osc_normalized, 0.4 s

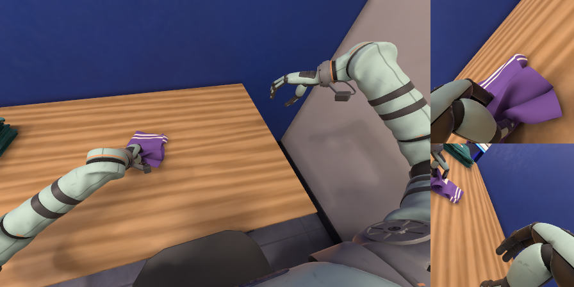R 484 -343 1040, 17 17 -97, 67 71 24, 38, tips 13 14 105, 18 65 105, 3 65 105. L 483 149 844, 7 0 -100, -99 7 -7, 0, tips 14 -38 101, 15 -51 105, 3 -49 105. Base. Head -15 45. Camera 147 -22 1339, 57 -18 -80, -26 -97 4

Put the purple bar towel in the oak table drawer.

[0.000, 0.000, 0.000, 0.000, 0.000, 0.000, 0.06, 0.000, 0.000, 0.000, 0.000, 0.000, 0.000, 0.000, 0.000, 0.000, 0.001, 0.002, 0.185, 0.000, 0.000, 0.000, 0.99, 0.000, 0.000, 0.000, 0.000, 0.000, 0.000, 0.000, 0.000, 0.000, 0.000, 0.000, 0.000, 0.000, 0.000]
